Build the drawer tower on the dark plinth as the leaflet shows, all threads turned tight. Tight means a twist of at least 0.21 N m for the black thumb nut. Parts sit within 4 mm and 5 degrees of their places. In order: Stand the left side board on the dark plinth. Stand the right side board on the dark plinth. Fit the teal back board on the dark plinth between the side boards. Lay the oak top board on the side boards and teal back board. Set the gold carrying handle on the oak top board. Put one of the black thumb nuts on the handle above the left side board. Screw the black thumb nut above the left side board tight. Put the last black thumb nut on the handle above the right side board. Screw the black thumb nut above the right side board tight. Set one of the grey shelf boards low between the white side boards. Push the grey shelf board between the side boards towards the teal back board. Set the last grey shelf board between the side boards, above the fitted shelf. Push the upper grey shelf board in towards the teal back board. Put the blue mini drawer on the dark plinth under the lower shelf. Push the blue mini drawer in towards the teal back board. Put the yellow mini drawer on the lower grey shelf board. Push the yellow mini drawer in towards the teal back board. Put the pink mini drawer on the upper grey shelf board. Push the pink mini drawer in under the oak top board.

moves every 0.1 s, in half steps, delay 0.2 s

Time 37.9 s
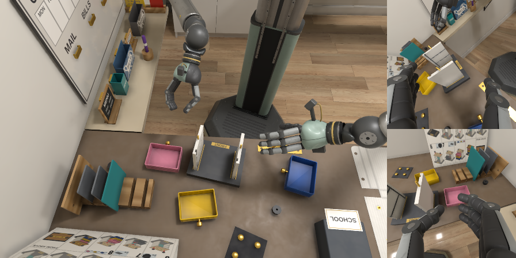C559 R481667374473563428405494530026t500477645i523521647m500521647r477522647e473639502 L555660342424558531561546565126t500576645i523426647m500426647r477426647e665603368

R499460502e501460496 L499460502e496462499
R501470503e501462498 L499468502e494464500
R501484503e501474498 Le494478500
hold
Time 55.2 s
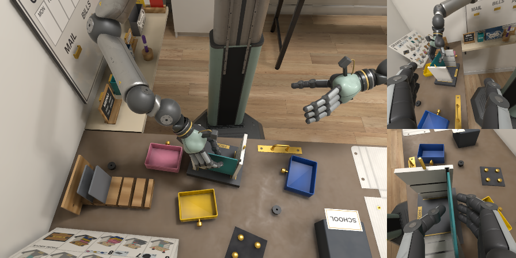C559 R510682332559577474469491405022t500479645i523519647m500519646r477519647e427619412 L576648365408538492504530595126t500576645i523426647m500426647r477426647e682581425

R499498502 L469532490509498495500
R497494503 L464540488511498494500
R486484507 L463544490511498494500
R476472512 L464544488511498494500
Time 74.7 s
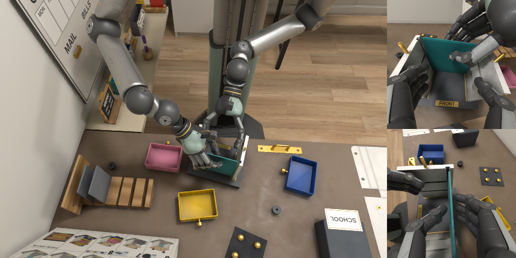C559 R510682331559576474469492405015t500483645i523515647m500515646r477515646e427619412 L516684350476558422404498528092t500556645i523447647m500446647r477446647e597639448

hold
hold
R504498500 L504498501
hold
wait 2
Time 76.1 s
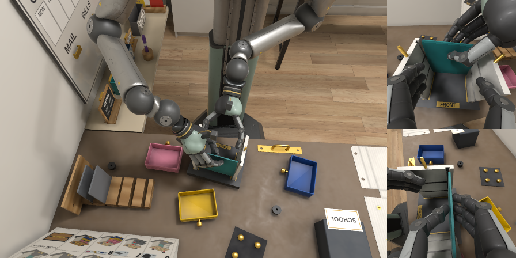C559 R510682331559576474469492405003t500488645i523509647m500508647r477509646e427619412 L516683350477558422404500529101t500559645i523440647m500440647r477440647e596639447

Rt500507497i500496498m500499499r500499499 Lt500506499
Rt500516493i500491496m500494497r500496497
Rt500524488i500487495m500489495r500491495
Rt500524487i500486494m500488494r500490495 Lt500505498
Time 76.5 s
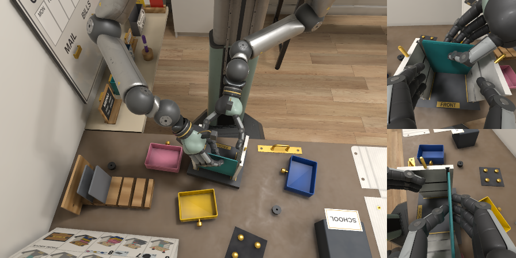C559 R510682331559576474469492405001t500488645i523508646m500507646r477506646e427619412 L516683349477558422404500529103t500561645i523440647m500440647r477440647e596639447

Ri500485493r500490495 Lt500505498
Rm500487494 Lt500506498
hold
Rm500488494
hold
R499496504 Lt500507498
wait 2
Lt500508498i500498500m500498500r500498500
L499496504t500511498i500496500m500496500r500495500
Lt500512497r500494499
L500496504r500494499
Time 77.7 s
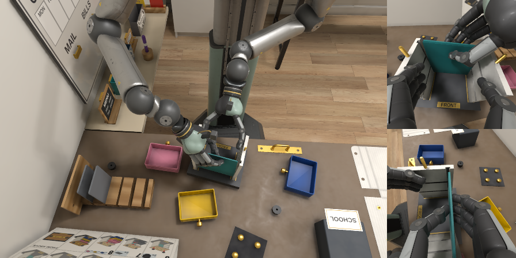C559 R510682331559576474469492405000t500490644i523508646m500507646r477506645e427619412 L516683349477558422404501529106t500563645i523438647m500439647r477440647e596639447

R499496502 Lt500511496m500498499r500494498
R499494502 L499498504t500512497r500493498
R501494503 Lt500512497m500497499r500492498
R501494503 Lm500496499r500491498
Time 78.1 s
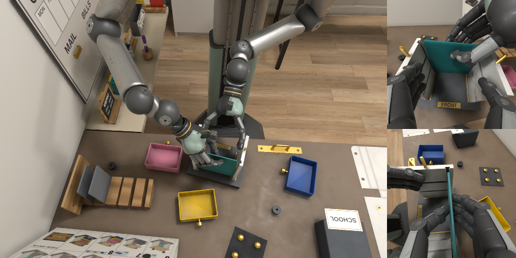C559 R510682331559576474469492405000t500490644i523507646m500507646r477506645e427619412 L517683349477558422404501528107t500564645i523436647m500439647r477440648e596639447

R502494501 Li500500499r500490497
R502494501 Lm500495499r500490497
R501494503 Lr500490497
Lm500495498r500489496
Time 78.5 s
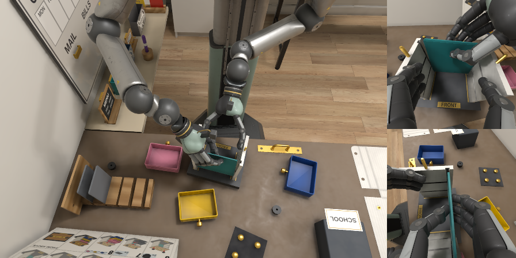C559 R510681331559576474469492405000t500490644i523507646m500507646r477506645e427619412 L517683349477558422404500529108t500564646i523437647m500438647r477439648e597639447

R501496503 Lt500512495m500495498
Lt500513495r500489496
Lr500488496
Lt500514495m500494498
Lr500487496
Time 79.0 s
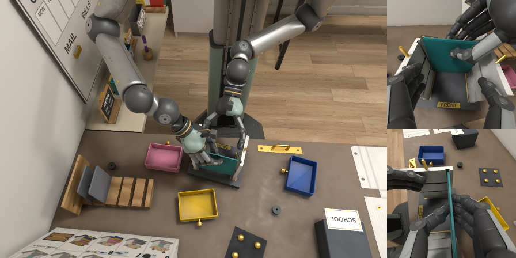C559 R510680331559576474469492405000t500490644i523507646m500507646r477506645e427619412 L516683349477558422404500529108t500563645i523436646m500437647r477438647e597639447

Lt500515494
Lr500486495
Lm500493498
Lt500516494r500486495
Lr500485495
R503498503
Lm500493498r500484495
hold
Lm500493498
Lr500484494
Lt500517494m500493498
R502490501t500522488i500485493m500487494r500491496 Lt500501498i500505500m500501499r500498498
R502474501 Lt500497500i500506501m500504500r500502499
R501456503 Lt500497500m500505500r500503500
R501442503 Lt500499500m500501500r500501500
R501432503 L503494508t500490501i500506501m500505501r500504501
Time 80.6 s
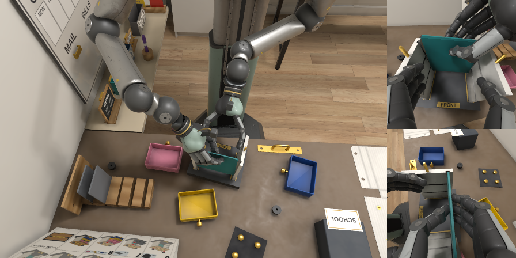C559 R510677331559576474469492405000t500490644i523507646m500507646r477507646e425617411 L516683349476558422404500529102t500560645i523441647m500440647r477441647e597639447

R502418501 L507488516t500480501i500511501m500510502r500510501
R502416501 L509482525500498500500t500478500i500512501m500512502r500512501
R499422502 L511478532t500508499i500496499m500498499r500497499
R499430504499498497500 L511482539500496500500
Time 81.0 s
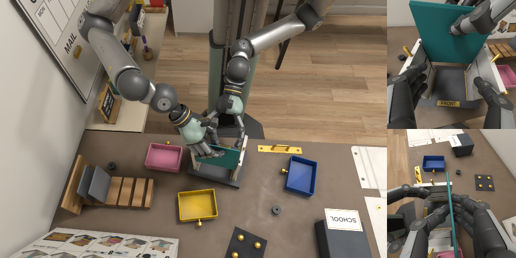C559 R510661331559576474469491405000t500490644i523507646m500507646r477507646e422613406 L517681351477558422404500529083t500548647i523449648m500447648r477447648e598639450

R497442503497498492500 L510488540497492501500e496492526
R495454502497498490500 L509492538497488501500e492492525
R492462503497498490500 L508494533500490500500t500503499
R495474502497498492500 L505496521500494500500
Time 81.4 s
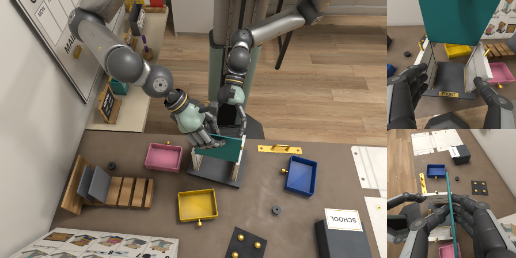C559 R509647331562574473469491405000t500490644i523507646m500507646r477507646e418608405 L519678359480557420403500525096t500557646i523444647m500443647r477443647e598637456

hold
L503500503
hold
hold
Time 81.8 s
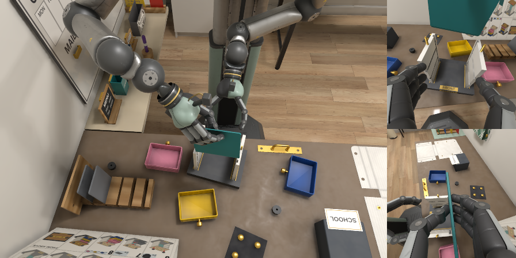C559 R508643331565571473470491405000t500490644i523507646m500507646r477507646e417607407 L519678363483557420402500521098t500559645i523443647m500443647r477442647e597636458

Lt500503500i500497500m500497500r500497500
Lt500514497i500485498m500486498r500486498
Lt500527491i500472492m500472492r500470491
Lt500537482i500462484m500462484r500466486
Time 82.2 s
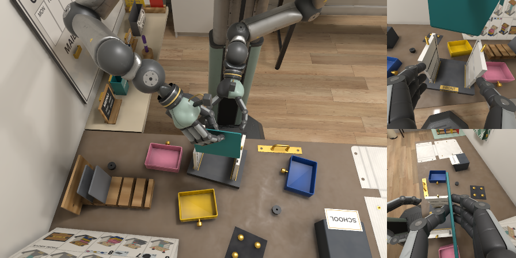C559 R508643331565571473470491405000t500490644i523507646m500507646r477507646e417607407 L520678363483557420402500521106t500562645i523438647m500438646r477438647e597636458

Lt500532482i500472486m500472486r500470484
Li500482489m500483489
Li500492494m500492494r500491494
hold
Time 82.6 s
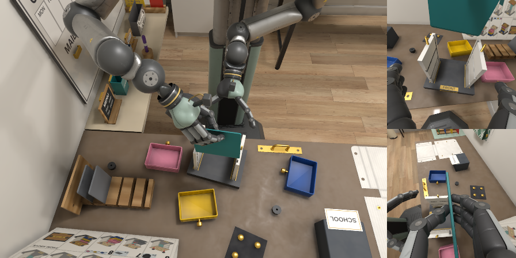C559 R508643331565571473470491405000t500490644i523507646m500507646r477507646e417607407 L520678363483557420402500521126t500598629i523402632m500402632r477401631e597636458

hold
L501508492t500497503i500504503m500505503r500505503
L498516482t500493507i500508505m500509506r500509506
L498520478t500490509i500511507m500512508r500512507
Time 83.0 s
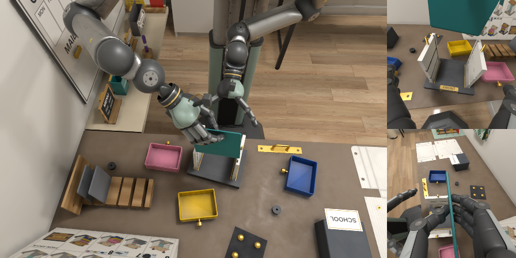C559 R508643331565571473470491405000t500490644i523507646m500507646r477507646e417607407 L520678362483557420402500521126t500602626i523400630m500401630r477399630e597636457

R501498503 L498522478t500488509i500511507m500505503r500511507
L497518480t500493505i500504502m500502501r500504502
L500514485t500495504i500503502m500503502r500504503
L500508494t500499501i500502501r500501501
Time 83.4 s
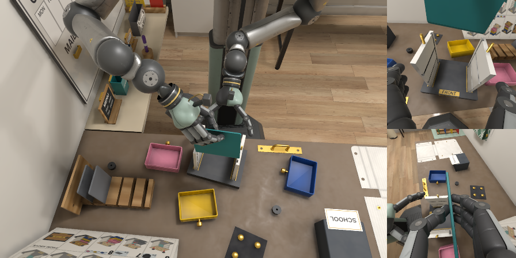C559 R508643331565571473470491405000t500490644i523507646m500507646r477507646e417607407 L519683357483557420402500521126t500591635i523411637m500410636r477411637e595637454

Lt500492504i500506503m500507504r500506503
Lt500499501i500500501m500501501r500501501
Lt500493504i500502502m500504502r500504502
Lt500503499i500499500m500499500r500499500
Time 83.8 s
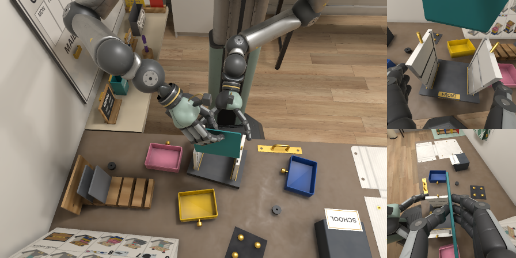C559 R508643331565571473470491405000t500490644i523507646m500507646r477507646e417607407 L518684356483557420402500521126t500587638i523413639m500414639r477414639e595638453

Lt500502499
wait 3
R503500503503504499500t500517492i500488495m500489495r500492497 L502498501497500501500
R503502503505506498500t500514494i500490496m500491496r500494498 L502500501493500502500
R505502504505508498500t500511495i500492496m500492496r500495498 L502500501488500504500
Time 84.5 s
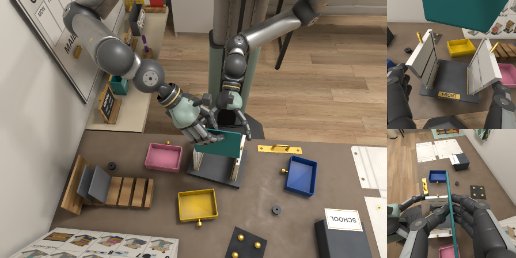C559 R508643331565571473469492405000t500490644i523507646m500507646r477507646e417607407 L518684356483556419402500521126t500588637i523413639m500413639r477414639e595638453

R504502506504508500500t500510496i500493497m500493497r500495498 L502500501483500506500
Rt500509496i500494497m500494497r500496498 L502500501483500506500
R501500503t500508497 L501502503483500504500
Ri500495498m500495498r500496499 L501500503483500504500
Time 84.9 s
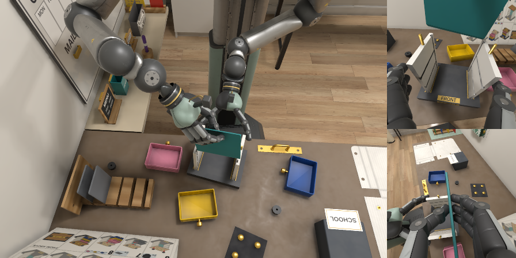C559 R508644332564571472465495407000t500489645i523506646m500507646r477508646e417608408 L518684355481547414402499521126t500588637i523413639m500413639r477414639e597638453

Rt500507497 L501500503485500505500
Rr500497499 L502500501490500505500
Ri500496498 L502500501495500502500
Rt500507497
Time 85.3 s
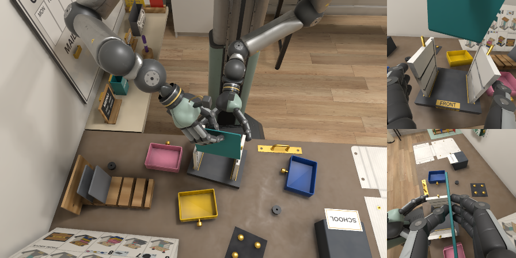C559 R508644332564571472465495407001t500489645i523506646m500507646r477508647e417608408 L518685355480537409402498521126t500588637i523413639m500413639r477414639e597638453

Rm500495498
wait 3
Rt500506498
hold
hold
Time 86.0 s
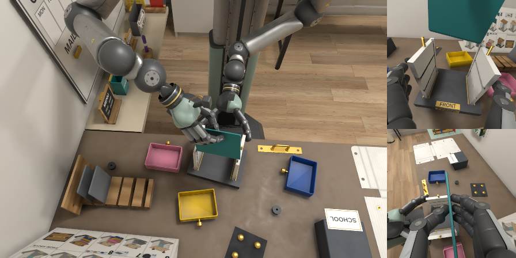C559 R508644332564571472465495407001t500489645i523507646m500507646r477508647e417608408 L518685355480536409402498521126t500588637i523413639m500413639r477414639e597638453

hold
R504500501502500501500
R504502501504498501500
R504504501
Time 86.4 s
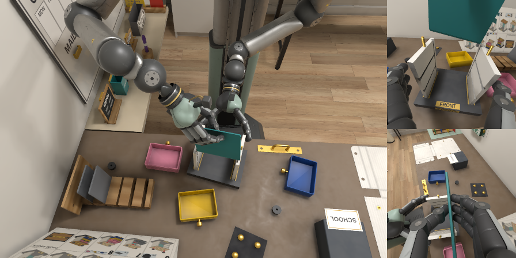C559 R508644332564571472465496407001t500488645i523506646m500507646r477508647e417608407 L518685355480536409402498521126t500588637i523413639m500413639r477414639e597638453

R501506503
R500508504
R501508503501500503500
R504506501502500505500
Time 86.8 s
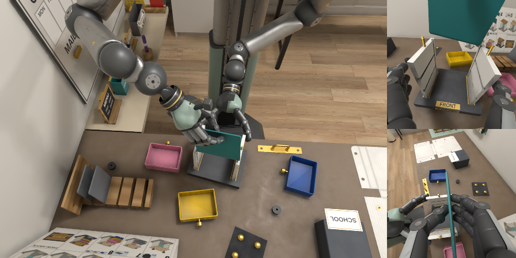C559 R508646332564572474465497406001t500488645i523506646m500507646r477508647e418608407 L518685355480536409402498521126t500588637i523413639m500413639r477414639e597638453

R509502499502500507500t500507497i500497499m500496498r500496498
R513502501503500510500
R511502500503500510500
R509504499502500507500
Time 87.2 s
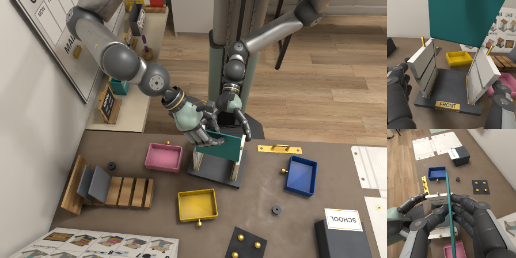C559 R509648331560576475465497406001t500488645i523507646m500507646r477507646e420609403 L518685355480536409402498521126t500588637i523413639m500413639r477414639e597638453

R506508500e500494489
R506510502e493490495
R503508503e494492498
R501508503e496494500
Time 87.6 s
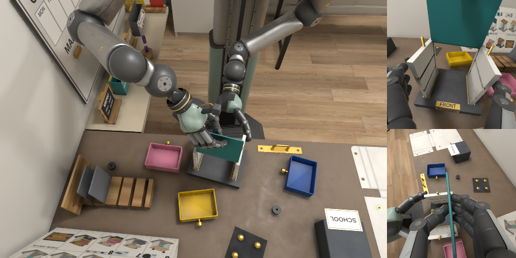C559 R510650331558578476466496406001t500489645i523507646m500507646r477508646e420608400 L518685355480536409402498521126t500588637i523413639m500413639r477414639e597638453

R501510503e497496501
R503510503
R503508503
R501506503
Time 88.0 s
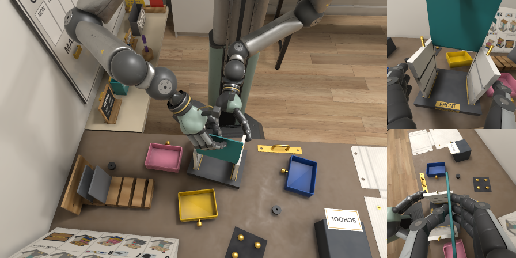C559 R510652331558578476466496406001t500489645i523507646m500507646r477508646e419608401 L518685355480536409402498521126t500588637i523413639m500413639r477414639e597638453

hold
hold
R504498501
hold
hold
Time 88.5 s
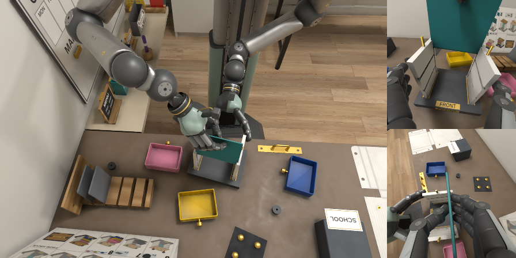C559 R510653331558578476466496406001t500489645i523507646m500507646r477508646e419608401 L518685355480536409402498521126t500588637i523413639m500413639r477414639e597638453

R501498503
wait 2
Lt500499501i500502501m500503502r500501501
Lt500498501
L501498503t500495503i500504502m500505502r500503502
R503498503500498500500 Lt500498501i500501500m500502501r500502501
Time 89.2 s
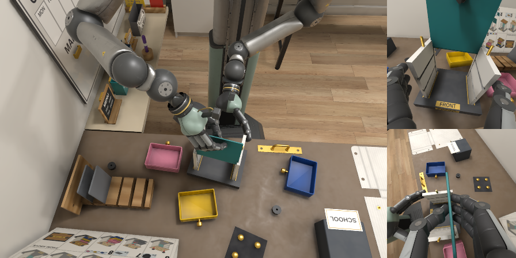C559 R510653331558578476466496406001t500489645i523507646m500507646r477508646e419608401 L518685355480536409402498521126t500588638i523414639m500415640r477414639e597638453

Lt500499501i500501501r500502501
Lm500499499
hold
hold
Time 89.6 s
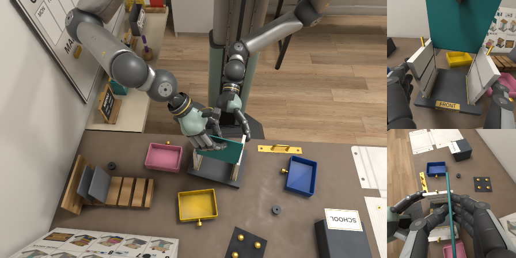C559 R510653331558578476466496406001t500489645i523507646m500507646r477508646e419608401 L518685355480536409402498521126t500586639i523416641m500417641r477416641e597638453

hold
R501498503
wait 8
R501516503
R501536503
R504550501
R503560503
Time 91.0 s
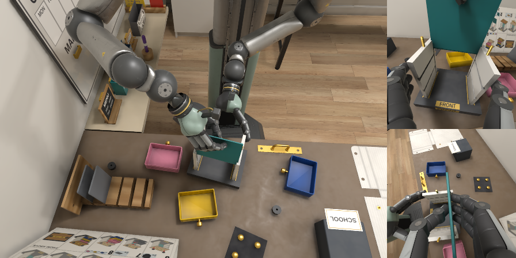C559 R510656331558578476467496406001t500489645i523507646m500507646r477508646e420609402 L518685355480536409402498521126t500585639i523416641m500417641r477416641e597638453

R503564503
R503562503
R503560503
R503554503
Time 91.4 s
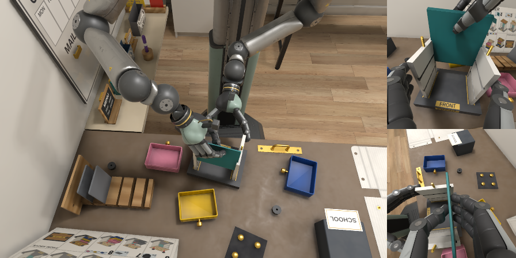C559 R510669331558578476467496406001t500489645i523507646m500507646r477508646e423614406 L518685355480536409402498521126t500585639i523416641m500417641r477416641e597638453

R501542503
R501528503
R503516503
R503510503
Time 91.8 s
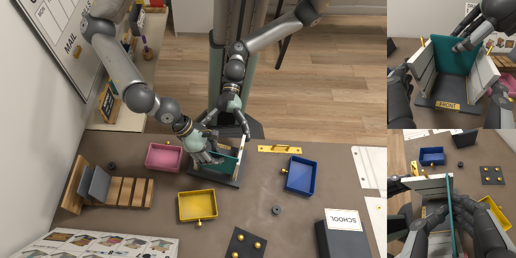C559 R510680331558578476467497406001t500489645i523507646m500507646r477508646e425616408 L518685355480536409402498521126t500585639i523416641m500417641r477416641e597638453

hold
R501500503
hold
hold
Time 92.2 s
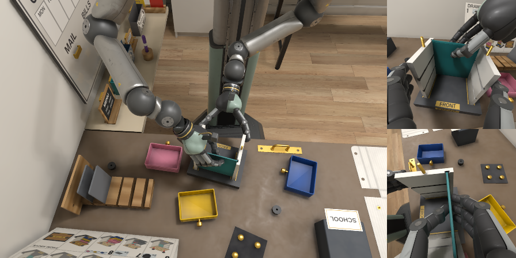C559 R510683331558578476466496406001t500489645i523507646m500507646r477508646e426617408 L518685355480536409402498521126t500585639i523416641m500417641r477416641e597638453

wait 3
Rt500503498i500498499m500498499r500498499 Lt500503498i500497498m500496498r500497498
Rt500501500i500499500m500499500r500499500 Lt500506495i500494495m500493495r500493495
Rt500499500i500501500m500501500r500501500 Lt500509493i500491493m500491494r500491493
Li500493495r500493495
Rt500499500i500501500m500501500r500501500
Rt500499500i500502500m500501500r500501500
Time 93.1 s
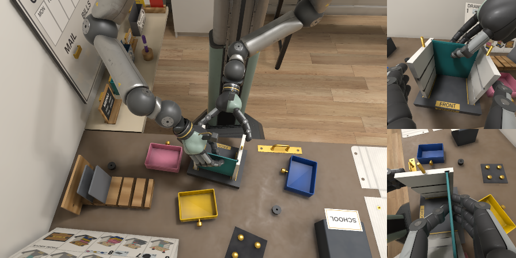C559 R510683331558578476466496406003t500488645i523508647m500509647r477509646e426617408 L518685355480536409402498521126t500591635i523410636m500410636r477410636e597638453

Rt500495500i500505500m500505500r500505500
Rt500492500i500509500m500509500r500509500
Rt500489500i500512500m500512500r500511500
Ri500510500m500510500r500510500
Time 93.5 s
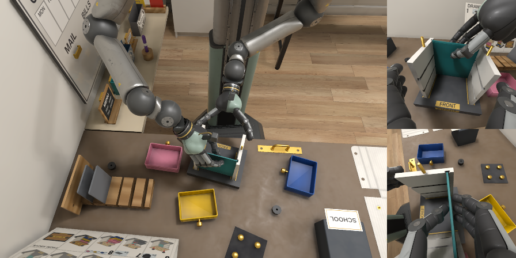C559 R510683331558578476466496406011t500484645i523513647m500513647r477513646e426617408 L518685355480536409402498521126t500594632i523407634m500407635r477407634e597638453

Rr500506500
hold
hold
hold
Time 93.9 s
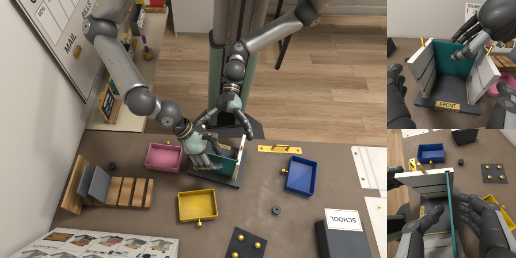C559 R510683331558578476466496406029t500475645i523523647m500523647r477523646e426617408 L518685355480536409402498521126t500594632i523407634m500407635r477407634e597638453

L502494507e504500495
L505486515
L508478523
R503496503 L509470532
R496488505 L508466535
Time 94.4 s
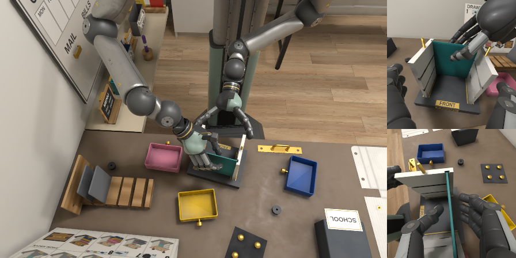C559 R510683331558578476466496406030t500475645i523523647m500523647r477523646e426617408 L519683357480536409402498521126t500594632i523407634m500407634r477407634e599637454

R484476509 L508466535
R473464513 L512472524499504502500
R467454517 L515484510503514508500
R466448517502502501500 L525490497506524511500
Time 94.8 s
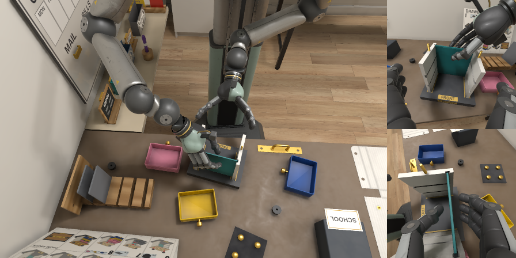C559 R508679332558578476466496406030t500475645i523523647m500523647r477523646e422614410 L520676364479537409402498521126t500594632i523407634m500407634r477407634e603636459

R467446513503506503500 L539488489508528512500
R468442511505510504500 L548486487509532514500e628482449
R466436510507512503500 L550482487511532515500e634470439
R468438511507512503500 L553480486511532515500e628458437
